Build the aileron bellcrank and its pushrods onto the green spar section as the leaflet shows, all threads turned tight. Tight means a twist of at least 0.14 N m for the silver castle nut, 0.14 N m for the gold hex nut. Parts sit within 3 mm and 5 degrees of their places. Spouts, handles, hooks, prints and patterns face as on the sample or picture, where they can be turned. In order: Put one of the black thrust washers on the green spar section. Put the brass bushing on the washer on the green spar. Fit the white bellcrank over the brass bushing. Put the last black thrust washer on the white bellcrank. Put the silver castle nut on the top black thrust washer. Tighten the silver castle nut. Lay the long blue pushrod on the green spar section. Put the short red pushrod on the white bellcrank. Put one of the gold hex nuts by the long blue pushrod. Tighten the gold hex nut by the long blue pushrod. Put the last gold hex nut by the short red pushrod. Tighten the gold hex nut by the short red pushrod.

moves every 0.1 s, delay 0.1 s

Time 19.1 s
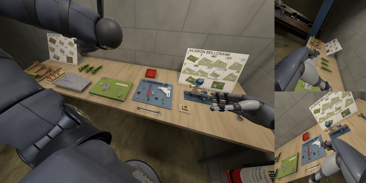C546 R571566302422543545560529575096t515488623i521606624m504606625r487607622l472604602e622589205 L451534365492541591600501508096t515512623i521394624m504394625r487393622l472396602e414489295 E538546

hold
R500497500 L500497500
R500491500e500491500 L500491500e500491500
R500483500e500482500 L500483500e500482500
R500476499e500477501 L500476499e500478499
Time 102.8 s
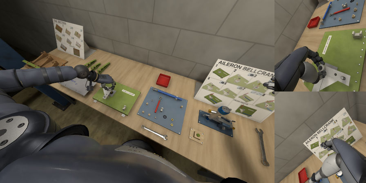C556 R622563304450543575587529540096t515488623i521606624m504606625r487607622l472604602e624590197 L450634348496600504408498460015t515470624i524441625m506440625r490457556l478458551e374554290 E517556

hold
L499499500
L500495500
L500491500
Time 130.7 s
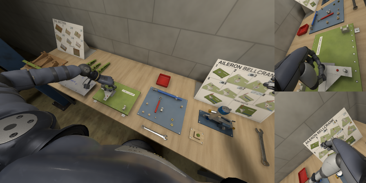C556 R622563304450543575587529540096t515488623i521606624m504606625r487607622l472604602e624590197 L450640349499600500400499503003t519466607i518443608m506455563r490457556l478459551e381562299 E517556

L500500500500555500500
L500500500499556500500
L500500499499556501500
L500500499500556501500e535504530
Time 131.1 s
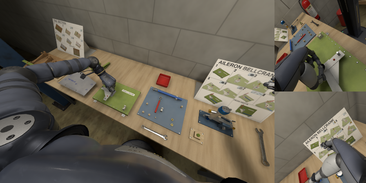C556 R622563304450543575587529540096t515488623i521606624m504606625r487607622l472604602e624590197 L450640348501600500433500574003t519467607i518443608m506455563r490457556l478459551e394566313 E517556

L500500499500556501500
L500500500500553501500e530498522
L500500500500545501500
L500500500500534501500t499494497i501507496
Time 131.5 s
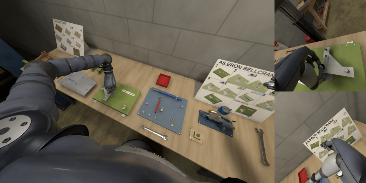C556 R622563304450543575587529540096t515488623i521606624m504606625r487607622l472604602e624590197 L450640348501600500505500600003t519466607i518443608m506455563r490457556l478459551e405566322 E517556

L500500500500518501500t500499499i500502499
L501500500500506501500t500501500i500499500
Lt500503501i500497500
L500500500t500504500i500496500
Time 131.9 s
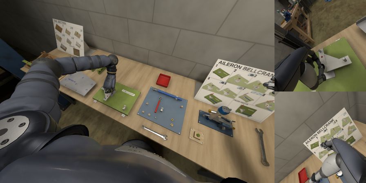C556 R622563304450543575587529540096t515488623i521606624m504606625r487607622l472604602e624590197 L450640348500600500528500596004t519467607i518442608m506455563r490457556l478459551e407566323 E517556

Lt500505501i499494499m500500501r500501501l500500501
Lt499501499m500501505r500502504l500500503
Li499497500m500502507r500501503l500501503
L500500500500496500500m500502508r500502506l501502505
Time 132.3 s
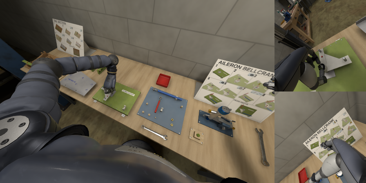C556 R622563304450543575587529540096t515488623i521606624m504606625r487607622l472604602e624590197 L450640348500600500528500596010t518471607i518436607m506456565r490458558l478459553e407566323 E517556

L500500500500483500500m500500506r500501504l500501503
L500500501500469500500m500500504r500500504l500500503e488499493
L500500501500457500500m500499503r500499503l500500502
L500500501500449500500m500500502r500500502
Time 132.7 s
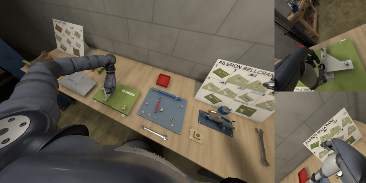C556 R622563304450543575587529540096t515488623i521606624m504606625r487607622l472604602e624590197 L450640348500600500496500600009t518470606i517435608m506457573r490459563l478460557e402566320 E517556

L499499501500445500500r500500502l501500501
L499499501501445499500r500501501l501500501e466492473
L499499501501445499500r500501501
L499499501500445500500
